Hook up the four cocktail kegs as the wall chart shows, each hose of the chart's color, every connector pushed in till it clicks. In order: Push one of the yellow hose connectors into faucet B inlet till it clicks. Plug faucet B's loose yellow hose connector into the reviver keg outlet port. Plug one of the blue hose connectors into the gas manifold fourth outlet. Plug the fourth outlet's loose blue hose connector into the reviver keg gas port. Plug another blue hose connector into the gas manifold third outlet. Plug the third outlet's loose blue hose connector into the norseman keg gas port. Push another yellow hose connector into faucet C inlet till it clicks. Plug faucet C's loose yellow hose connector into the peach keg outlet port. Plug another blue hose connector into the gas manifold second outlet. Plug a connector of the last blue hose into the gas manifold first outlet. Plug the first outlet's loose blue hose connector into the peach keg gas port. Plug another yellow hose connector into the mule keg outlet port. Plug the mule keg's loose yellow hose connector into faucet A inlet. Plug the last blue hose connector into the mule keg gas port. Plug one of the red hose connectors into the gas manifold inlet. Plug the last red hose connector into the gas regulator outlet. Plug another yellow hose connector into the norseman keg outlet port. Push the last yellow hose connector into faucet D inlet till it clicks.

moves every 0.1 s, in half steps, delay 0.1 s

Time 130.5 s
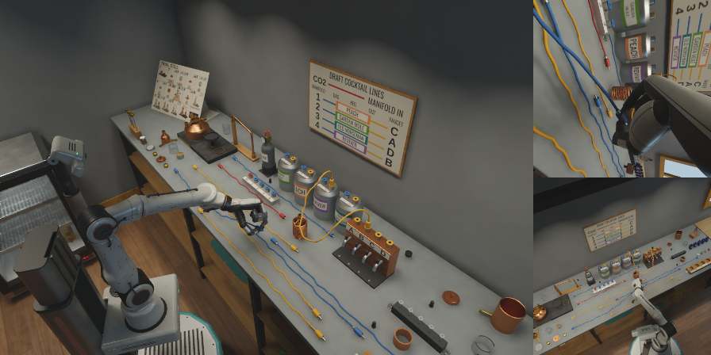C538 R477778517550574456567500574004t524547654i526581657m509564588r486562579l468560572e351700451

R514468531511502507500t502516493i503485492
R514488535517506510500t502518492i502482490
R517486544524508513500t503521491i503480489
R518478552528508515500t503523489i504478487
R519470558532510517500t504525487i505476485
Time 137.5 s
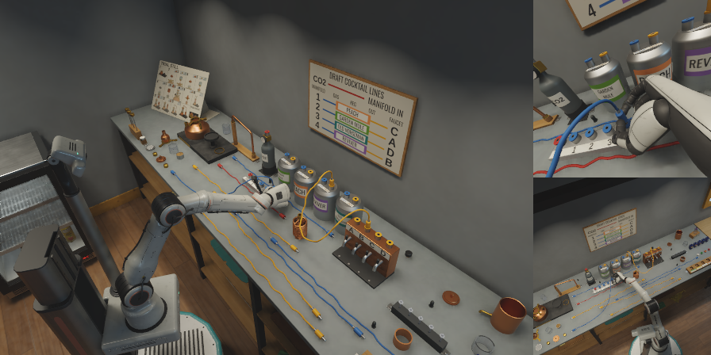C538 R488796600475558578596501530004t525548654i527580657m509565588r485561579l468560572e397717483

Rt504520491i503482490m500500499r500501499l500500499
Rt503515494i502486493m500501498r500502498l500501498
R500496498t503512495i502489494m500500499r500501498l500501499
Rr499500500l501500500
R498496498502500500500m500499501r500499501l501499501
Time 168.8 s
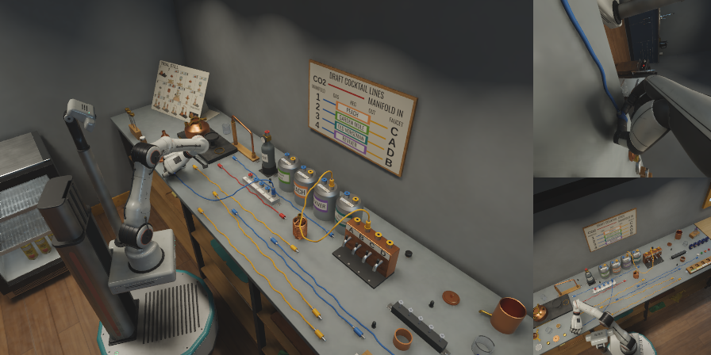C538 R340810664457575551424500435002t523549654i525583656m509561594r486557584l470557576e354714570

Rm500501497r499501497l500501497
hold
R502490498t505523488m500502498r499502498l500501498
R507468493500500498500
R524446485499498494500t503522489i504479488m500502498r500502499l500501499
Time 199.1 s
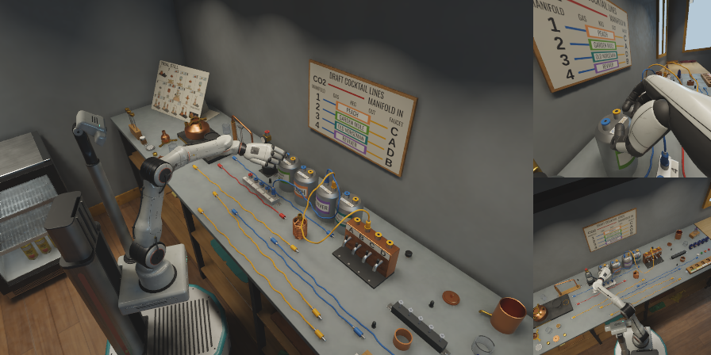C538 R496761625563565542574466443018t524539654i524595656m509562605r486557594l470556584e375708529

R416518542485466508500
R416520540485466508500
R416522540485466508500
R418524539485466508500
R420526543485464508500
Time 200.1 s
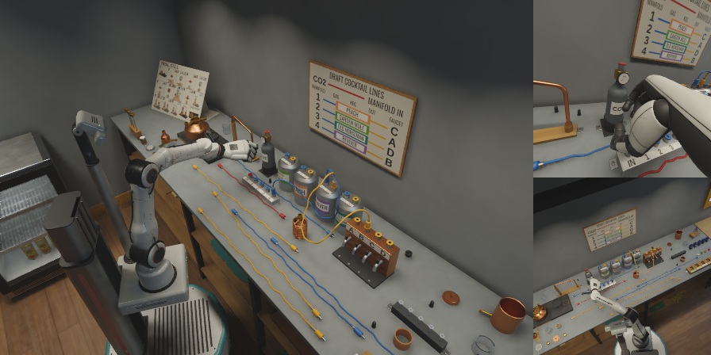C538 R452777652525584549594467510018t524539654i524595656m509562605r486557594l470556584e366704523

R454532574488464501500
R458536575488464501500
R466540572490466501500
R470542572490466501500
R477544563490468501500
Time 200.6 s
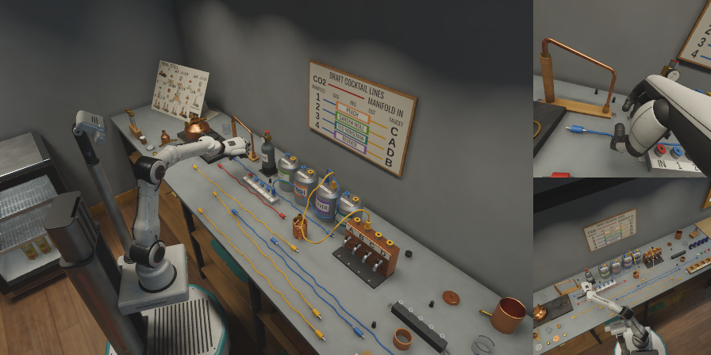C538 R440789672508590543585471544018t524539654i524595656m509562605r486557594l470556584e371709535

R483542550494474501500
R492542533496482502500
R498534516498488502500
R501518506500492500500
hold
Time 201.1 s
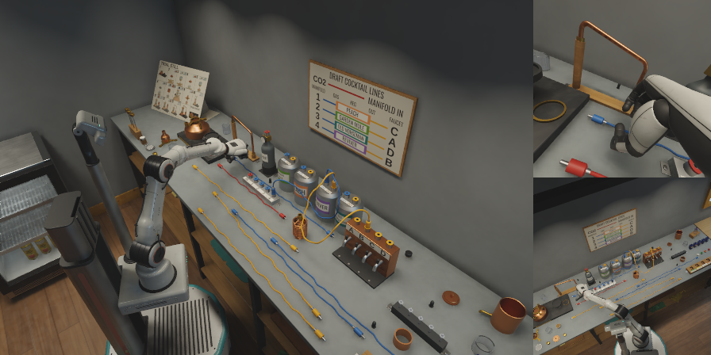C538 R437799681501592539577474558018t524539654i524595656m509562605r486557594l470556584e374714543

R502498498
hold
hold
R500498498
R497502506496502504500t500505500i500495500
R489510523491502513500
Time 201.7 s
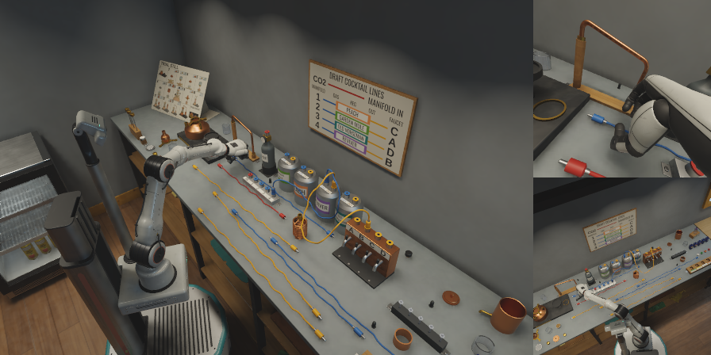C538 R437799681500592539578476558016t524540654i524594656m509562605r486557594l470556584e375715544

R482514536486502518500i500495500
R479520543484502520500i500497500
R477526547484502522500t500501500
R480532536488500519500t500499500i500497499
R490532517493500511500t501508497i502490496m500500497r500501497l500500497
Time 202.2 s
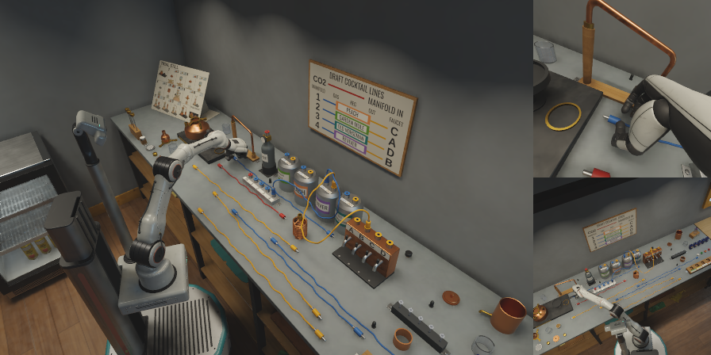C538 R431807692483595525581499559010t524544654i525588656m509562605r486557594l470556584e379727558

R498528504t500501500i500498500m499500500r500500501l501500500
R500524498i500503501m500500501r500500501l500500501
R500518496i499505502
R500508498t500499501
hold
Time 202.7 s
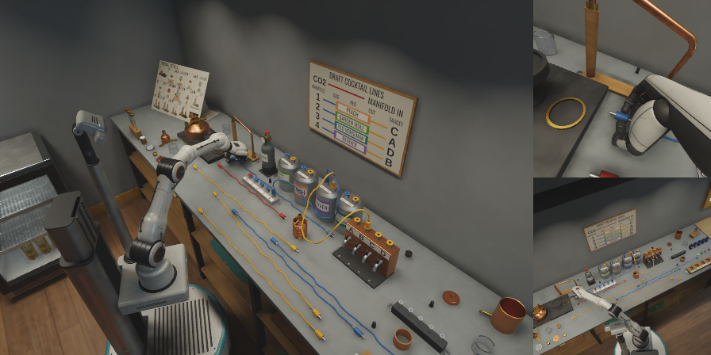C538 R430812692482595525581500558008t525546654i525587656m509562605r486557594l469556585e380729559

hold
R500502498t500505501i500496501
R500502500
R502502500i501495500
Rt500503498i501496498m500500499
R500502498t501513494i502487493m500500496r500500496l501500497
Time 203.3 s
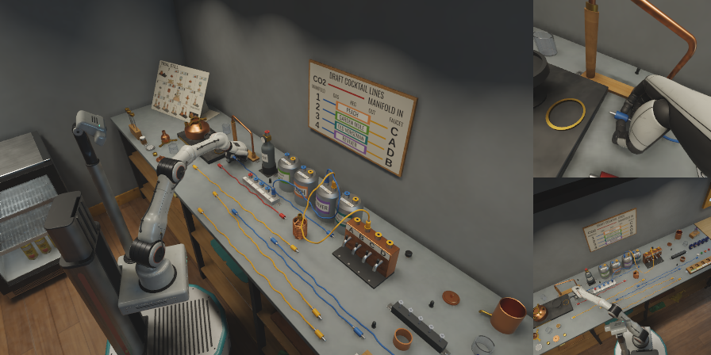C538 R431812693482595525581500558004t525548655i526584657m509562605r486557594l469556585e380729560

Rt503522488i504479487m500499495l501501496
R500500498t503524487i505478486m500500495r500500496
Rt503525488i504477487m500500495r500500496l501501496
Rt503522490i504479489m500500496r500500496
Rt503524488i504477487m500500496r500501496l501501497
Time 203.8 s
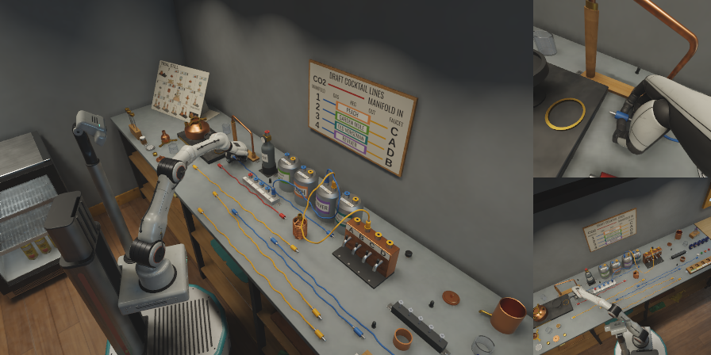C538 R431812693482595525581500558001t525551653i526583656m509562598r486557588l470557579e380729560

R500496498m500500496r500501496l500501497
R498478496500498498500m500500496r500501496l500501497
R496458496498498498500t503522489i502478487m500500496r500501496l500501497
R496444496498498496500t503518492i501482490m500501496r499501496l500501497
R496446496496496496500t504515493i500485492r499501497
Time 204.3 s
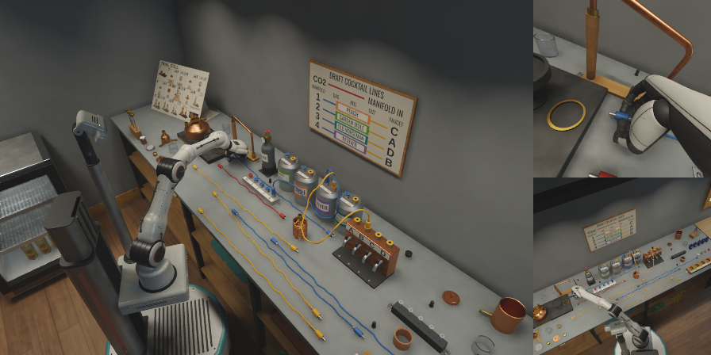C538 R430807693482596524581500559000t524551653i529583656m509562591r486559581l469559574e379728559

R497442494493494493500m500502498r499502498l500501498
R497432490491490489500
R496424486488484485500t503518491i503483490r500502499
R496422484486480481500t503521490i504480489
R498422484483478478500t503520490i504481489
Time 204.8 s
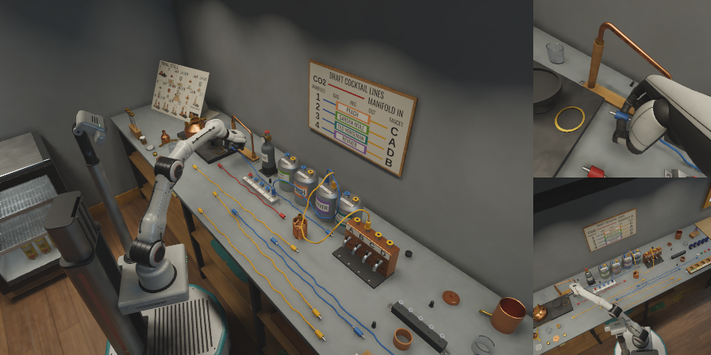C538 R430790690491598515574497567002t525550654i526583656m509564588r486561579l469560571e378726558

R498422482483476478500t503516493i503485492
R498422480483476478500t503518492i503483491
R498424480483476478500t503521490i503480489
R496428482483476478500t504523488i505478487l500500501
R496426480483476476500t504524487i505477486
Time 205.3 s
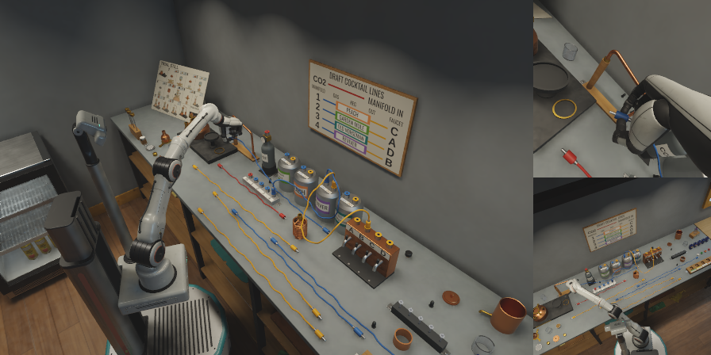C538 R431769685511599500556494582002t525550654i527583656m509564588r486561579l469560571e376727559

R496426478485478476500i504477486
R496424478485476476500
R495422476487476475500
R495424476489476475500
R493422475491476473500
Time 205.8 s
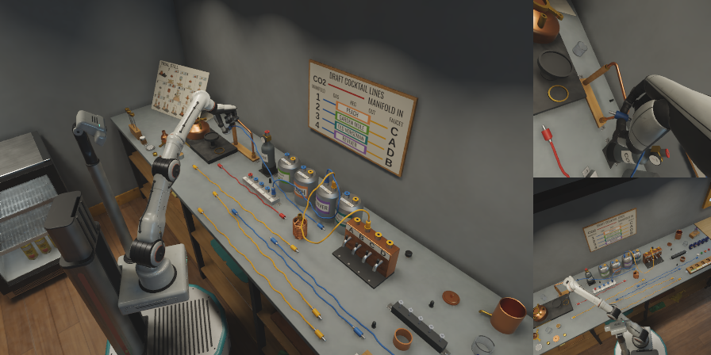C538 R432749680534594492535495594002t525551654i527583656m509564588r486561579l468560572e374726559

R493424475493476473500
R493424475495476474500
R493424473495476474500
R491422473497476472500
R491422473499476472500t503522489i503479488
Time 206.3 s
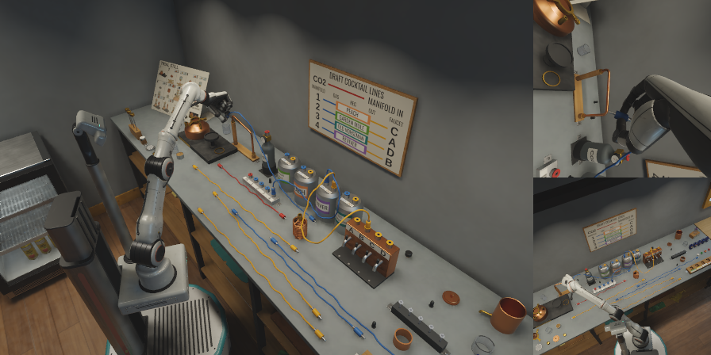C538 R432728674558581498511494599002t525551654i527583656m509564588r486561579l468560572e369717549

R491424473499476474500t503523488i503478487
R493424473501476474500t504524487i504477486
R493426473501474474500i503477486
R493426473501474474500
R495424472501474474500
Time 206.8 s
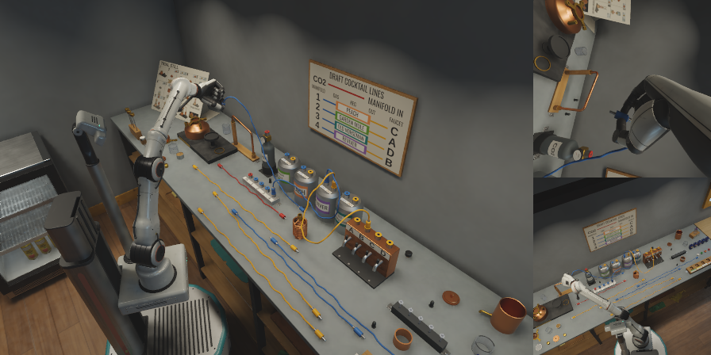C538 R431706668576564514485495599002t525550654i526583656m509564588r486561579l468560572e365709535

R495426472501476476500
R495424472501476474500
R495428472501476476500
R498456482502486486500
R501486494502496496500
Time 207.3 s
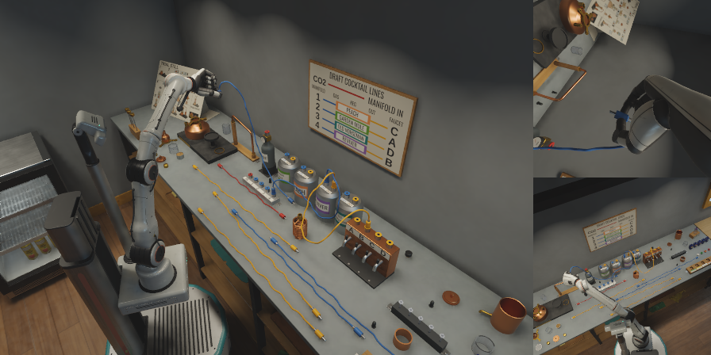C538 R430686662583545533463500593002t525550653i526583656m509564588r486561579l468560572e364705526

hold
R500498498
hold
hold
hold
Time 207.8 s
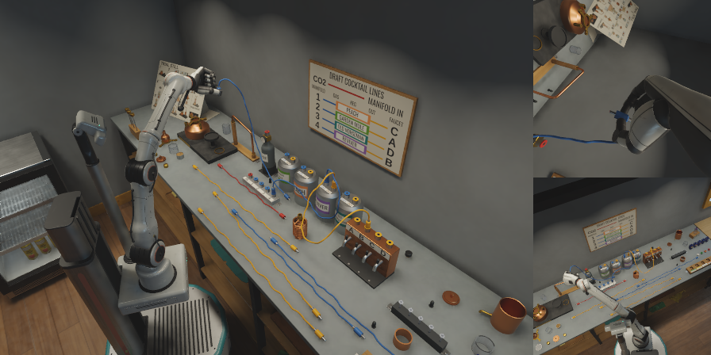C538 R430685663583544534463500593002t525551653i526583656m509564588r486561579l468560572e364705526

hold
hold
hold
hold
hold
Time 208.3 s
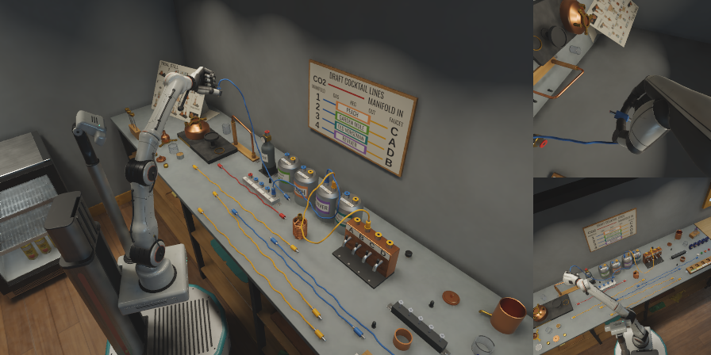C538 R430685663583544534463500593002t525551653i526583656m509564588r486561579l468560572e364705526

hold
R511482469500502500500
R520468441498504500500
R524458429500506502500
R523462433498508504500
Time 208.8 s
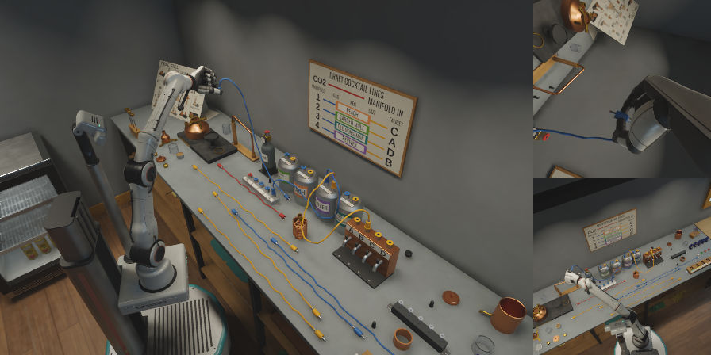C538 R433681655584544532464500593002t525550653i526583656m509564588r486561579l468560572e363703521

R525464435498508504500
R525466437498506502500
R529468436498508500500t503522489i504479488
R529470438500508502500i504478487
R530472442500506502500t504524488i504477486
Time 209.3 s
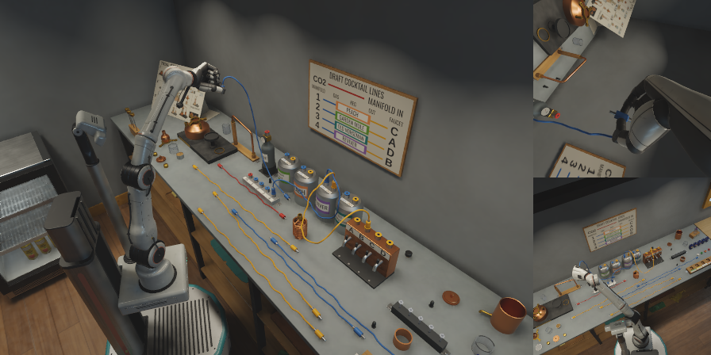C538 R440672638585546526470500595002t525551654i527583656m509564588r486561579l468560572e364702516

R530476446498506500500t504522489i502478487l501500500
R532478448498506500500t503518492i501482490
R532478448500506500500t503520490i503480489
R532478446500508500500i504481489
R530478448t503516493i503485492m500501498r499501499l500500499
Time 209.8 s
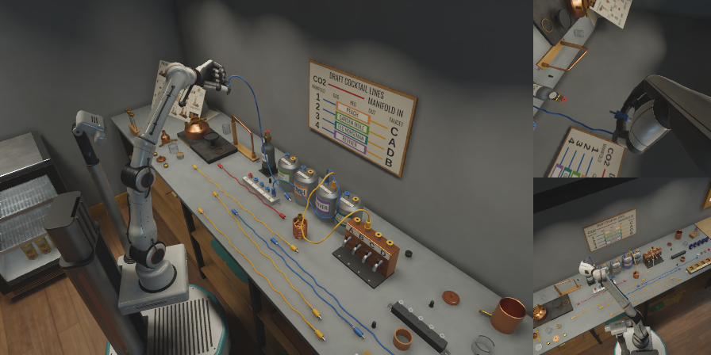C538 R449666623585547522475500597002t525550654i527583656m509564588r486561579l468560572e365702514

R533478450500506498500t503513494i500487493m500501499
R533480452500506498500t503513495
R519486468500504500500t502512495i501488494m500500501l501500500
Rt501511495i502490495
Rr500500501
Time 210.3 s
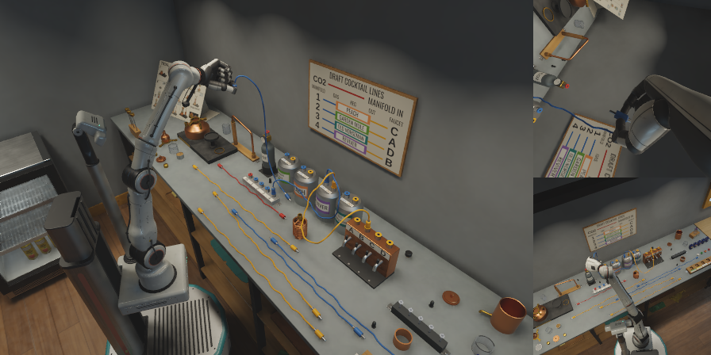C538 R456662613586547519478500598003t526550654i525583656m509565588r485562578l468560571e366702513

Rl501499501
Rm500499501
hold
hold
hold
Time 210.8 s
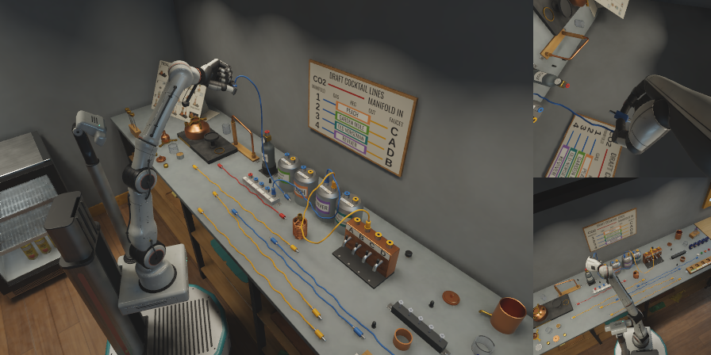C538 R456662613586547519479500598003t526550654i526583656m509564589r485561579l468559572e366702513

hold
hold
hold
hold
hold
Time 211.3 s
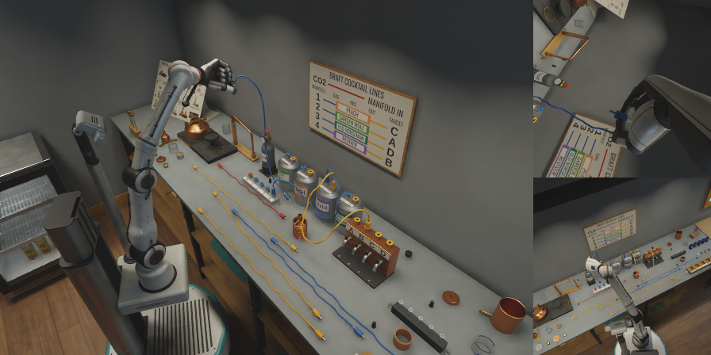C538 R456662613586547519479500598003t526550654i526583656m509564589r485561579l468559572e366702513

hold
hold
hold
hold
hold
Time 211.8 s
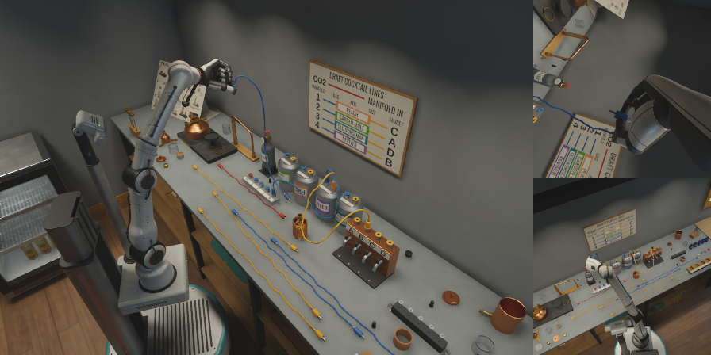C538 R456662613586547519479500598003t526550654i526583656m509564589r485561579l468559572e366702513

R500494496
R500486496e502488502
R500478496e500476500
R500468496e498466498
R500460498e502462502
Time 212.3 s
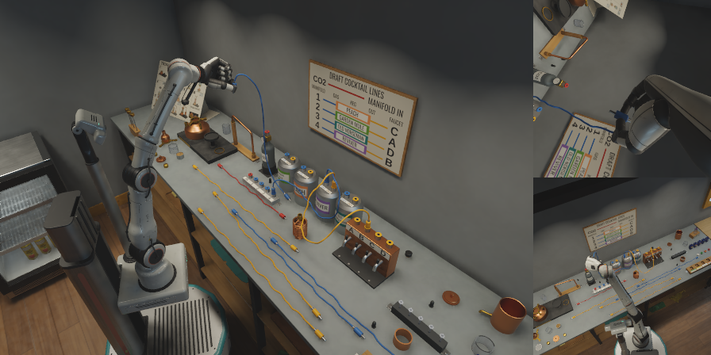C538 R456658613586547519479500598003t526550654i526583656m509564589r485561579l468559572e367698514

R500450498e507462509
R500450496e509464511
R500452496e507464509
R500458496e500460502
R500462496t501512495i502488494e498460498
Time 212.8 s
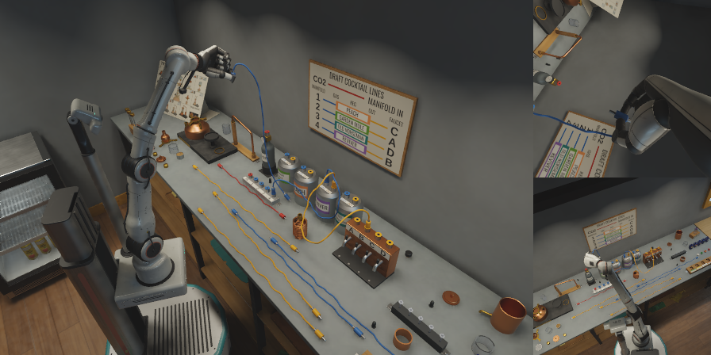C538 R456646613586547519479500598003t526550654i526583656m509564589r485561579l468559572e368688516

R500462496t501514494i502487493e498460498
R500460496t501515493i503486493e498460498
R500458496t501516492i503485492e500460500
R500458496t501517492i503484491e500460500
R500462496t502518491i503482490e498460498
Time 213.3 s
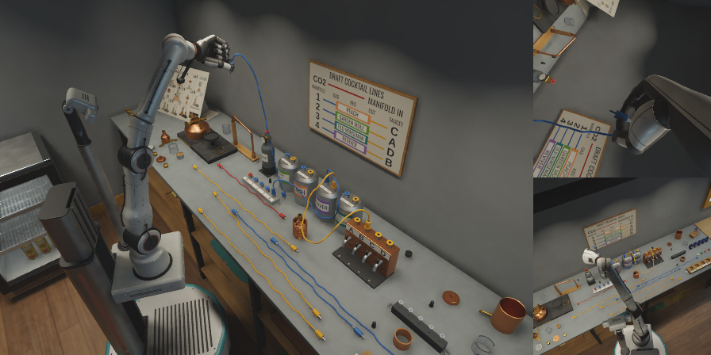C538 R456635613586547519479500598002t526550654i526583656m509564589r485561579l468559572e368677516

R500462496t502520490e498460498
R500456496t502522489i504479488e502460502
R500456496t503523488i505478487e500460502
R500458496t503524487i504477486e500460502
R500460496e500460500
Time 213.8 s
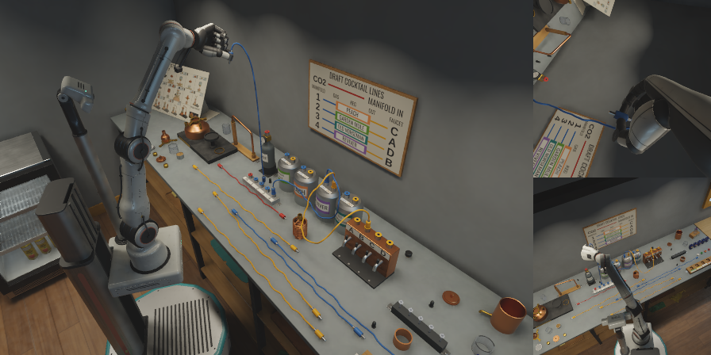C538 R456625613586547519479500598002t525551654i526583656m509564589r485561579l468559572e368667516

R500458496e500460500
R500462496e498460498
R500462496e498460498
R498462496e498460498
R498458496e500460500
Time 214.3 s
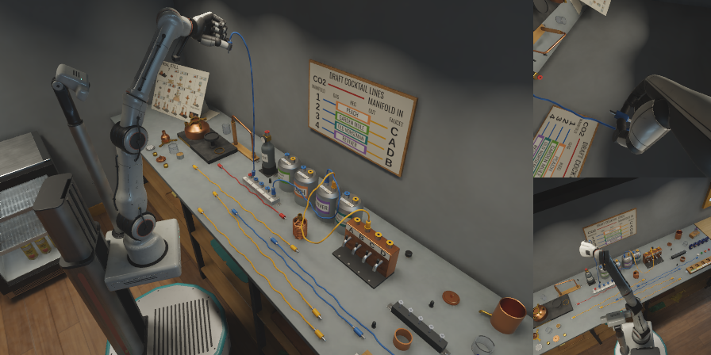C538 R456615613586547519479500598002t525551654i525583656m509564589r485561579l468559572e368656516

R500460496e500460500
R500458496e500460500
R500460496e500460500
R500462496e495458494
R500474496e486456483
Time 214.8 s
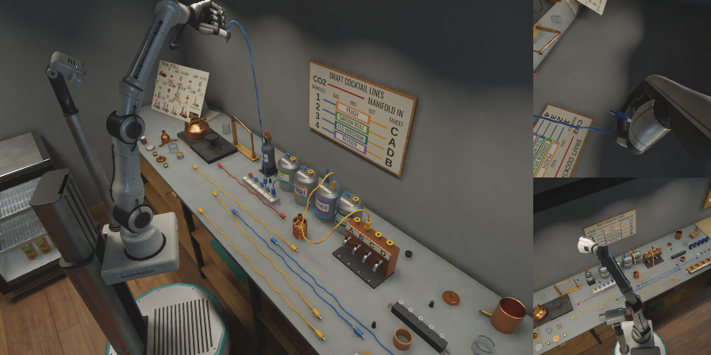C538 R456604613586547519479500598002t525551654i525583656m509564589r485561579l468559572e368645515

R498482496e489470487
hold
hold
hold
hold
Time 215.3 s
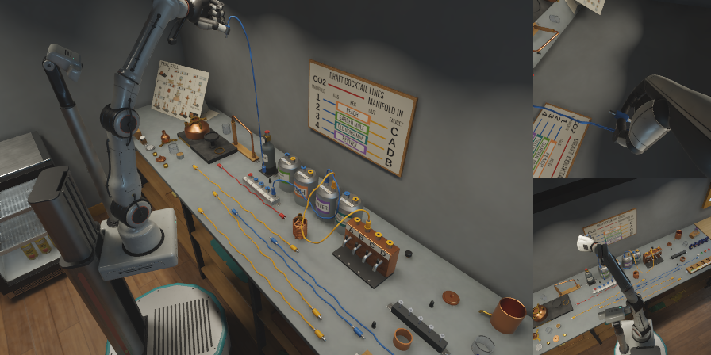C538 R456601613586547519479500598002t525551654i525583656m509564589r485561579l468559572e366642513

hold
hold
hold
hold
hold
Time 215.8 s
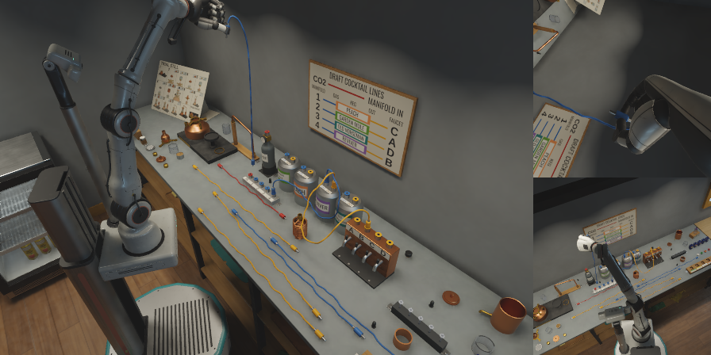C538 R456601613586547519479500598002t525551654i525583656m509564589r485561579l468559572e367642514

hold
hold
hold
hold
hold
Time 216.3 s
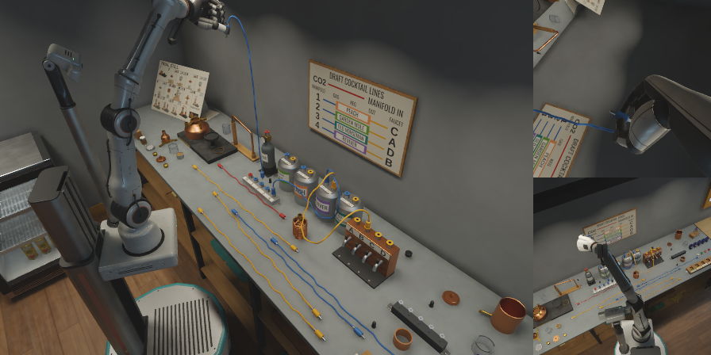C538 R456601613586547519479500598002t525551654i525583656m509564589r485561579l468559572e367642514

hold
hold
hold
hold
hold
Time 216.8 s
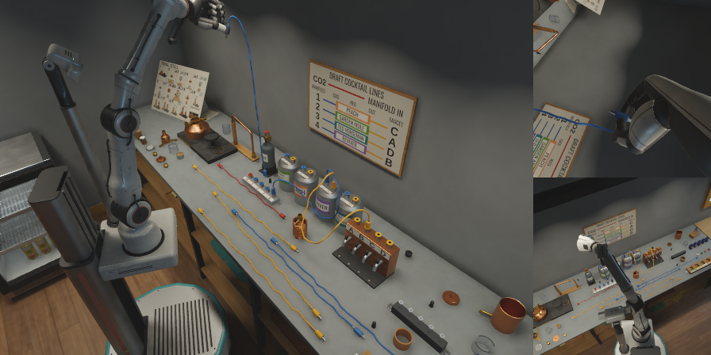C538 R456601613586547519479500598002t525551654i525583656m509564589r485561579l468559572e367642514

hold
hold
hold
hold
hold
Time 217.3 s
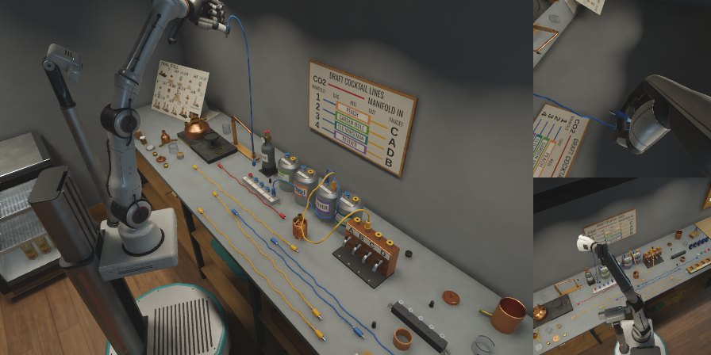C538 R456601613586547519479500598002t525551654i525583656m509564589r485561579l468559572e367642514

hold
hold
hold
hold
hold
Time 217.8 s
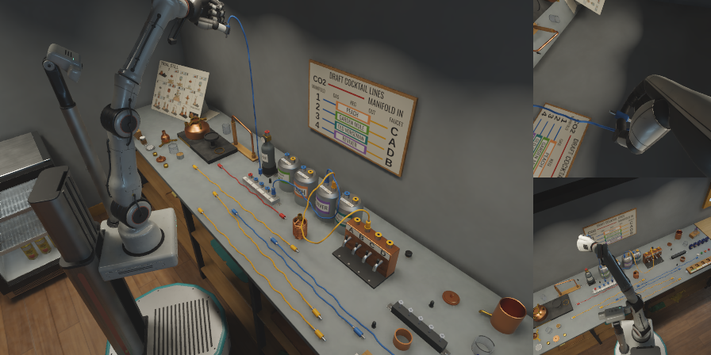C538 R456601613586547519479500598002t525551654i525583656m509564589r485561579l468559572e367642514

hold
hold
hold
hold
hold
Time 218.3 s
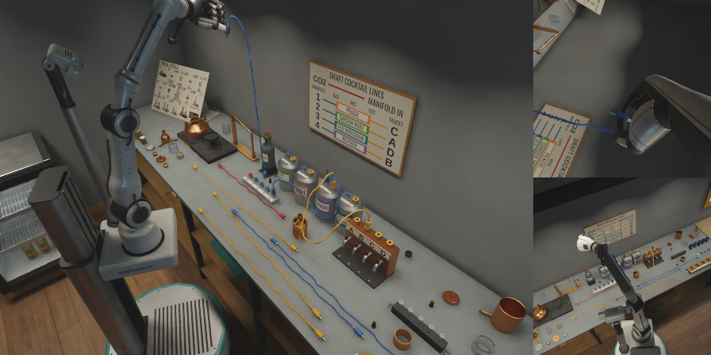C538 R456601613586547519479500598002t525551654i525583656m509564589r485561579l468559572e367642514

hold
hold
hold
hold
hold
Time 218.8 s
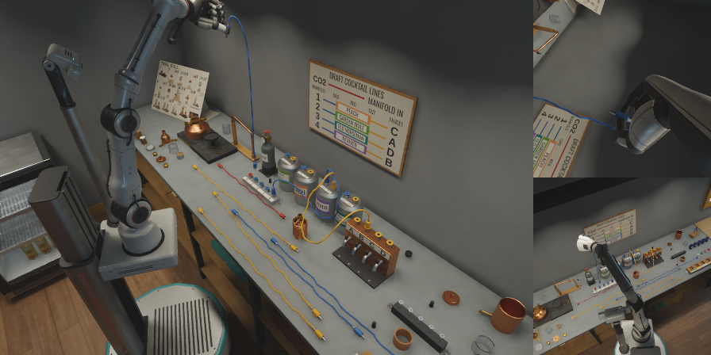C538 R456601613586547519479500598002t525551654i525583656m509564589r485561579l468559572e367642514

hold
hold
hold
hold
hold
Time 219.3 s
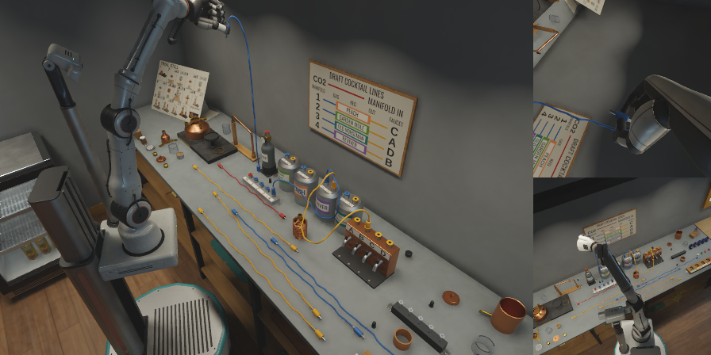C538 R456601613586547519479500598002t525551654i525583656m509564589r485561579l468559572e367642514

hold
hold
hold
hold
hold
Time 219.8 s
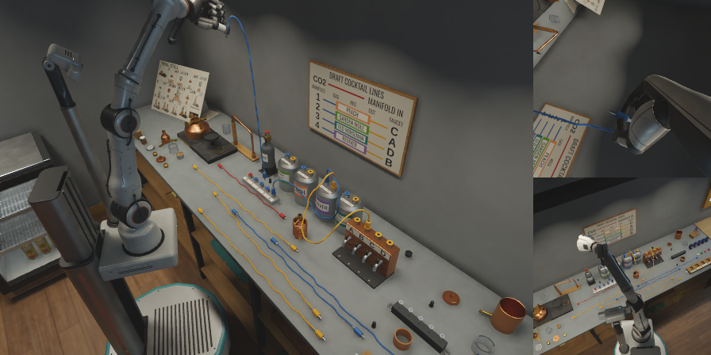C538 R456601613586547519479500598002t525551654i525583656m509564589r485561579l468559572e367642514

hold
hold
hold
hold
hold
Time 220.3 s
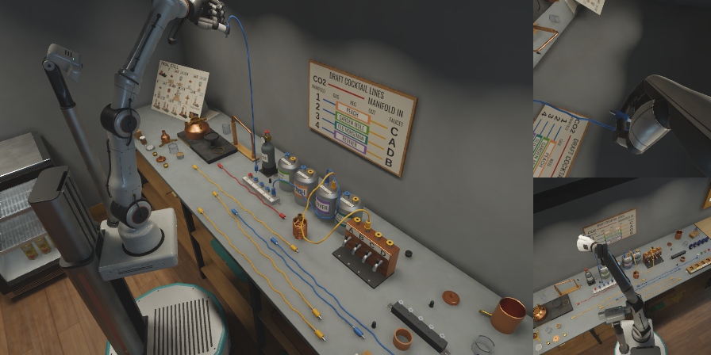C538 R456601613586547519479500598002t525551654i525583656m509564589r485561579l468559572e367642514

hold
hold
hold
hold
hold
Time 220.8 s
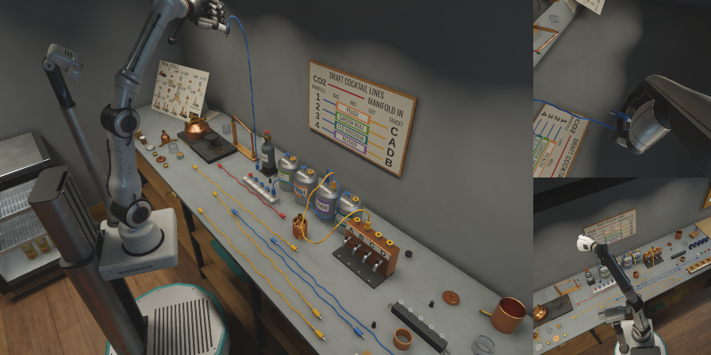C538 R456601613586547519479500598002t525551654i525583656m509564589r485561579l468559572e367642514

hold
hold
hold
hold
hold
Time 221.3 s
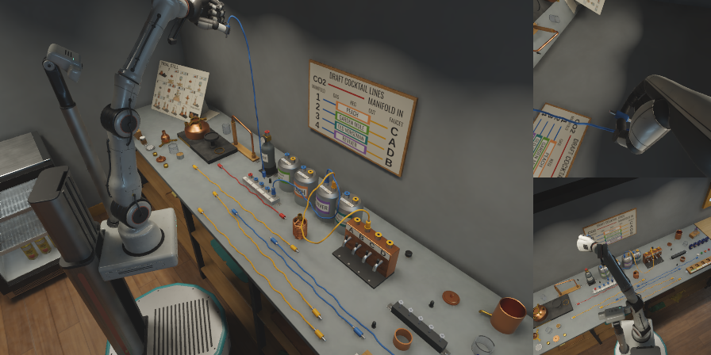C538 R456601613586547519479500598002t525551654i525583656m509564589r485561579l468559572e367642514

hold
hold
hold
hold
hold
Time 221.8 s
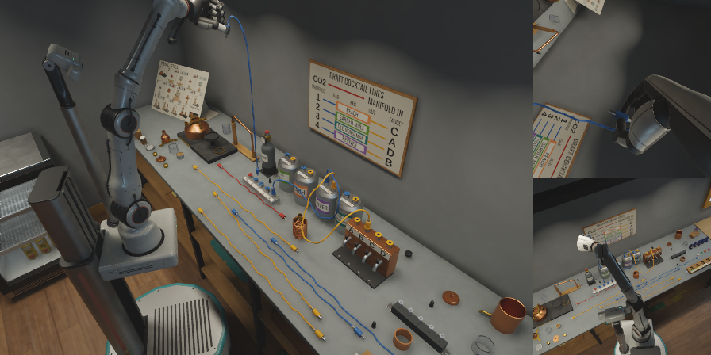C538 R456601613586547519479500598002t525551654i525583656m509564589r485561579l468559572e367642514

hold
R499498494
hold
R499498492500502500500
R497498488
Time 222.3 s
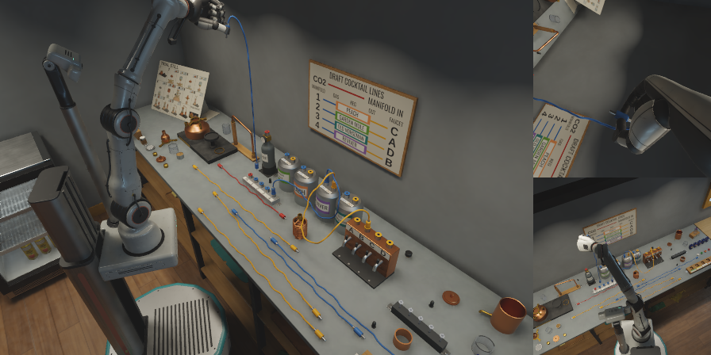C538 R456601613586547519479500598002t525551654i525583656m509564589r485561579l468559572e366642513

R492498483500502500500
R491496475500502502500
R488498469500504502500
R488498463498506502500
R483498454498506504500
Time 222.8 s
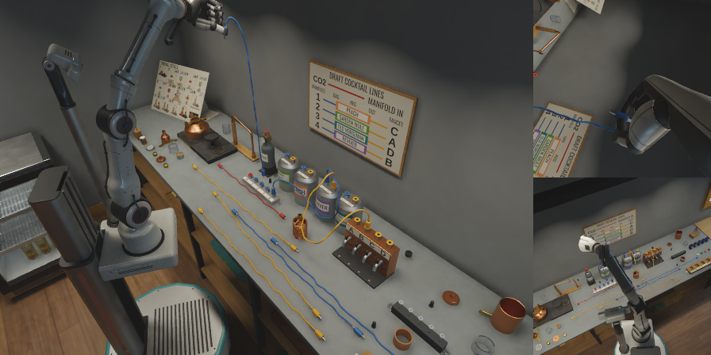C538 R454601608586548516482500598002t525551654i525583656m509564589r485561579l468559572e363640509

R482498444498508504500
R480498434498510504500
R480498426499510506500
R480500416501512508500
R484500407499516508500
